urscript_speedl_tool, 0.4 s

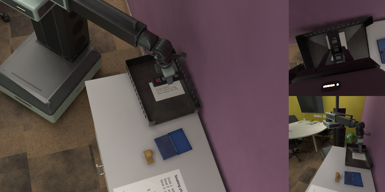R 192 1471 879, 20 98 7, 33 0 -94, 41. Camera 1579, 5 88 47, 100 -6 0

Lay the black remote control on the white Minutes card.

speedl(in_tool([-0.007, 0.000, 0.038, 0.00, 0.00, 0.00]), a=5)
rq_move(182)
